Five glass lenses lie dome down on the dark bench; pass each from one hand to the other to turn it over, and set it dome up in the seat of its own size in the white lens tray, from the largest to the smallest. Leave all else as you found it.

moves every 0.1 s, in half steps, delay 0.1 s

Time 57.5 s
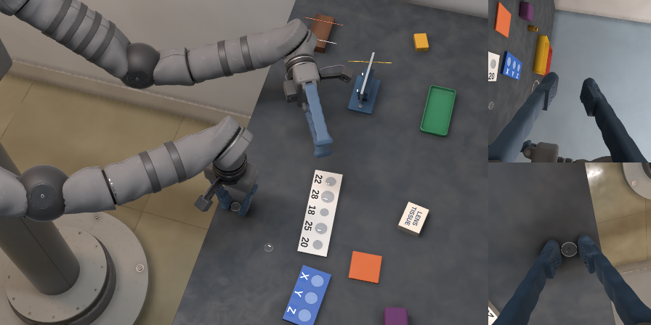C559 R476842423500600500408500540024e398768395 L522798431518506402498400493030e427801489

hold
R500502500500500500491
hold
hold
hold
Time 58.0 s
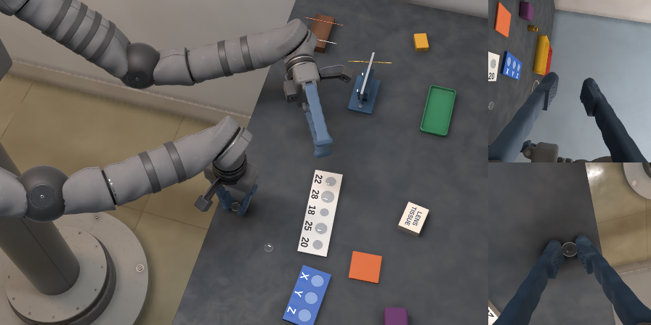C559 R476842423500600500408500540017e398769395 L522798431518506402498400493030e427801489

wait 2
R500498500500492500513
R500494500500482500500
R500486500500470500500
R500480500500464500500
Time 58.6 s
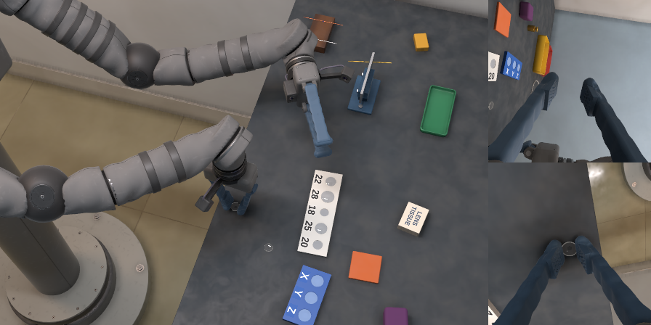C559 R476841423500600500407500537019e398769395 L522798431518506402498400493030e427801489

R500480500500466500500
R500486500500470500500
hold
R502496499500490500500
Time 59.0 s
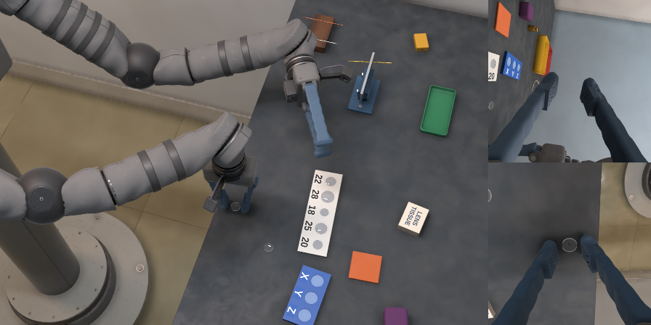C559 R476838423500600500402500518030e398768394 L522798431518506402498400493030e427801489

hold
hold
hold
R498508501500500500494
R498516501
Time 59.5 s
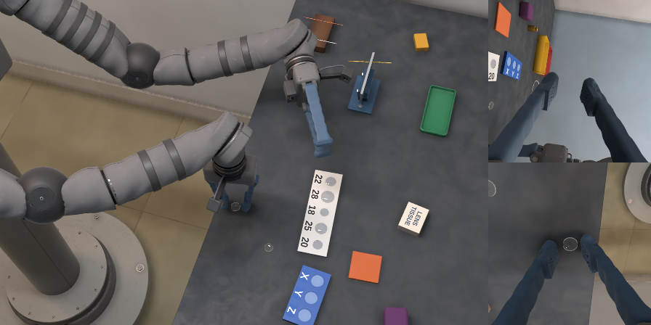C559 R477838423500600500401500513030e398768394 L522798431518506402498400493030e427801489

R498522501
R500520500
R500514500
R500510500
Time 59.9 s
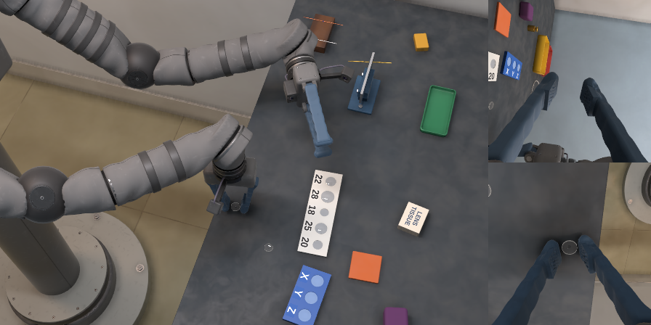C559 R476841423500600500401500513024e398769395 L522798431518506402498400493030e427801489

hold
hold
hold
R500502500500500500490
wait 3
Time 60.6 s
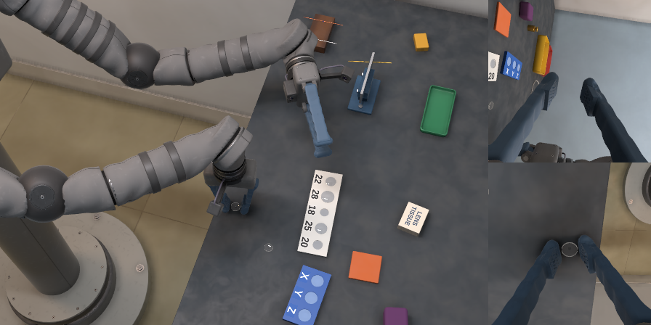C559 R476842423500600500401500513024e398769395 L522798431518506402498400493030e427801489

hold
hold
hold
hold
R500500500500514500514
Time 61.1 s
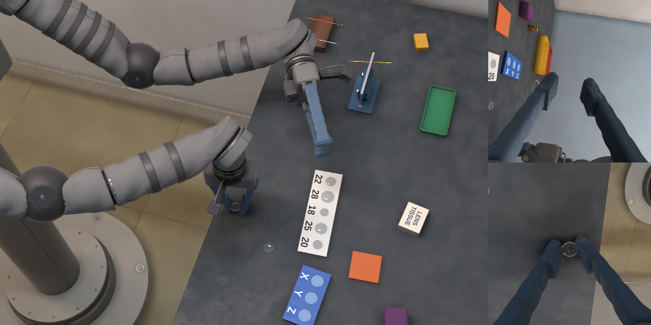C559 R476842423500600500401500513016e398769395 L522798431518506402498400493030e427801489

R500496500500528500500
R500492500500538500500
R500488500500540500500
R500484500500542500500
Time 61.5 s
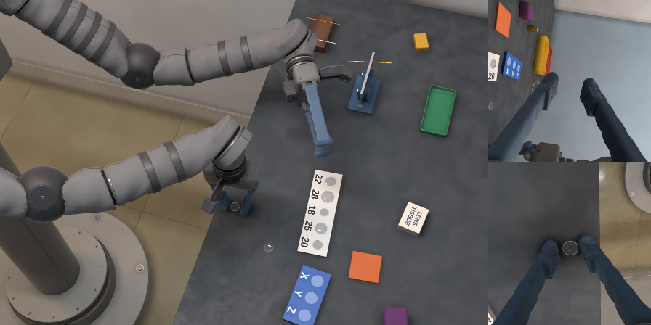C559 R476841423500600500404500528030e398769395 L522798431518506402498400493030e427801489

R500484500500542500500
R500486500500542500500
R500490500500538500500
R500494500500528500500
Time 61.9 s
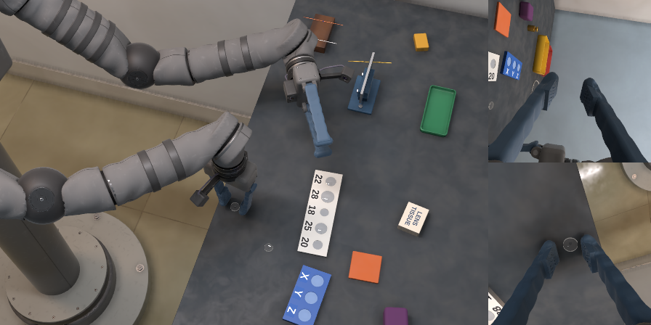C559 R476838423500600500414500551031e398768394 L522798431518506402498400493030e427801489

hold
hold
hold
hold
R498510501500500500493e501496497
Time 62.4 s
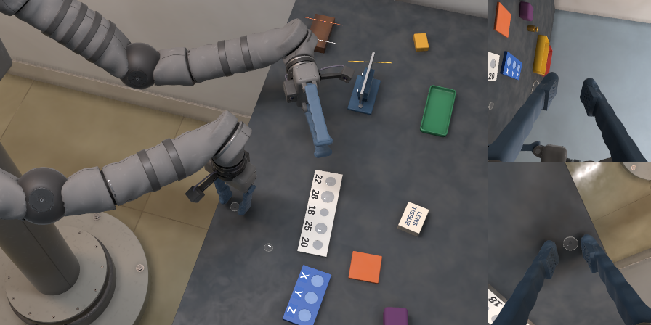C559 R476838423500600500419500558031e398768394 L522798431518506402498400493030e427801489

R498516501
R497522499
R500518500
R500514500
